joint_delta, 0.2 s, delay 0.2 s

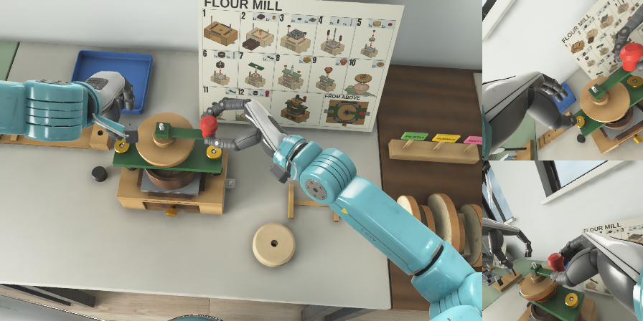R joints 42 51 -54 113 -111 15 -126, 474 -63 254, 0 91 -42, 97 11 24, 24, tips 15 27 125, 24 65 126, 6 65 126. L joints 116 30 -112 117 65 -70 94, 473 92 271, -1 -1 -100, -100 0 1, 44, tips 15 -17 124, 24 -76 125, 6 -76 125. Torso joints 407. Base. Camera 111 -128 918, 42 1 -91, 6 -100 2

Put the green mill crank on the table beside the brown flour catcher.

R499500501501498501502498t500502499i500498500m500500500 L493383538428529459528501t500500500i500500500m500500500 B500500500
